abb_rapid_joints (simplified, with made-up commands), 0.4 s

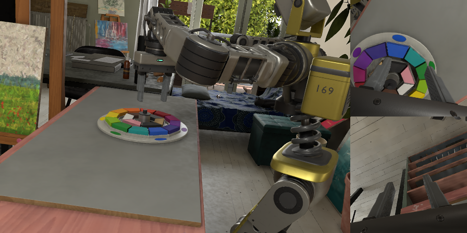R joints 103 70 -100 124 95 -89 34, 355 -275 985, 0 0 -100, -33 94 0, 50. L joints 109 83 -94 123 100 -101 10, 328 344 1041, 0 0 -100, 52 86 0, 60. Torso joints 419. Base. Camera -202 1098 1266, 49 -82 -29, -83 -54 12
T_ROB_R: MoveAbsJ [102.7,70.1,-100.1,124.0,94.5,-89.1,34.1], v10, fine, tool0;
T_ROB_R: g_MoveTo 50.4;
T_ROB_L: MoveAbsJ [109.3,83.0,-94.2,123.3,100.3,-101.1,10.0], v10, fine, tool0;
T_ROB_L: g_MoveTo 59.9;
Set_torso [419.2];
Set_base [0.0,0.0,0.0];

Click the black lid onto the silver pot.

T_ROB_R: MoveAbsJ [102.7,70.1,-100.1,124.1,94.5,-89.1,34.2], v10, fine, tool0;
T_ROB_L: MoveAbsJ [109.7,84.1,-93.7,123.5,100.6,-102.2,9.2], v20, fine, tool0;
